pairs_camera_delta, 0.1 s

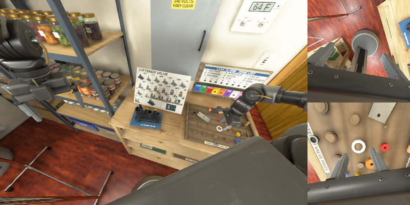R 469 149 691, 0 67 74, 15 -74 66, 50. L -316 26 351, -7 76 65, 82 -33 47, 110. Head -20 48. Camera 1523, 0 -67 -74

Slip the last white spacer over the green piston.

R: position x=+0 y=+14 z=+16 | L: position x=+0 y=+0 z=+0
